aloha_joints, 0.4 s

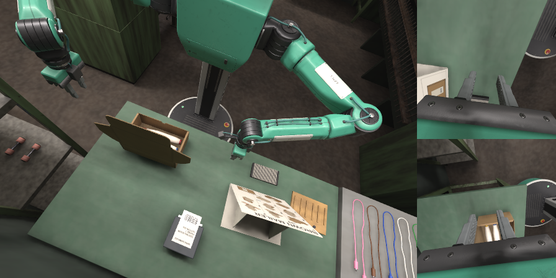R joints 107 64 -102 110 -83 91 -48, 533 -355 282, 1 -1 -100, -100 -6 0, 38. L joints 82 61 -101 126 76 -78 -19, 440 262 107, 0 -1 -100, -100 -7 0, 39. Torso joints 651. Base. Camera 812 155 864, -46 -3 -89, -36 92 15
[1.429, 1.064, -1.757, 2.206, 1.326, -1.353, -0.329, 0.36, 1.870, 1.120, -1.776, 1.925, -1.441, 1.590, -0.837, 0.34, 0.651, 0.000, 0.000, 0.000]

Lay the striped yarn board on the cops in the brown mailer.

[1.407, 1.340, -1.767, 2.140, 1.342, -1.287, -0.667, 0.36, 1.871, 1.119, -1.775, 1.923, -1.440, 1.591, -0.837, 0.34, 0.650, 0.000, 0.000, 0.000]
